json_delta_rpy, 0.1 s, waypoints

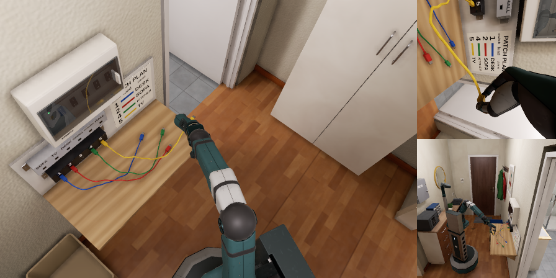R -75 -658 256, -59 -39 -71, 55 -84 0, 4, tips 15 32 124, 16 57 126, 6 45 63. Base. Camera 271 -50 1373, -30 -39 -87, -89 44 11

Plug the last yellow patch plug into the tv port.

{"arm": {"position": {"x": -0.4, "y": -0.1, "z": -0.3}, "rotation": {"roll": 0.0, "pitch": 0.1, "yaw": -0.1}, "grip": 0.00, "thumb": {"thumb_x": 1.1, "thumb_y": 11.8, "thumb_z": -3.4}, "index": {"index_x": 1.5, "index_y": -12.3, "index_z": -4.4}, "middle": {"middle_x": 0.0, "middle_y": 0.0, "middle_z": 0.2}}, "base": {"forward": -0.1, "left": 0.0, "turn_left": 0.0}}
